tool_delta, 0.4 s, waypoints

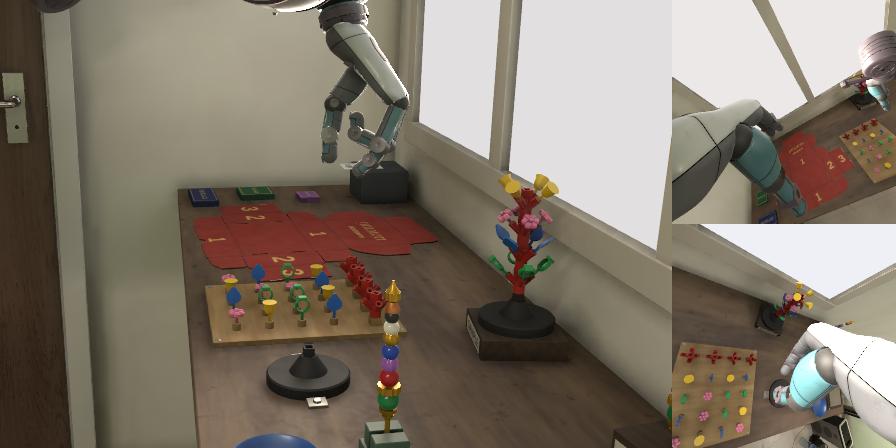R 20 220 1107, -38 92 -11, 88 32 -34, 11, tips 21 36 153, 23 81 155, 9 54 93. L -212 -73 1424, 0 100 0, -97 0 -24, 119, tips 22 14 152, 30 -130 154, 6 -130 154. Camera 463, 1 27 96, 100 -2 0

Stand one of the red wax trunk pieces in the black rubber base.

R542566579468493545501t500500500i500500500m500500500 L500500499500500500500
